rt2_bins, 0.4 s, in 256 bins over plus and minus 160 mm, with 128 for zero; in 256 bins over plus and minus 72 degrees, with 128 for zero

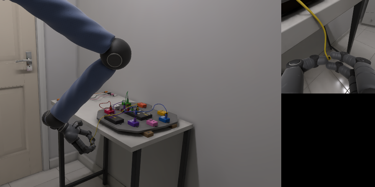R 521 -417 710, 48 -61 -63, -87 -41 -28, 0, tips 0 -11 157, 15 14 160, -15 4 157. Base. Camera -452 -1096 1335, 88 39 -27, 42 -91 6

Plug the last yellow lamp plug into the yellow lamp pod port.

0 109 136 167 128 128 128 255 128 130 127 128 126 127 128 126 127 128 128 128
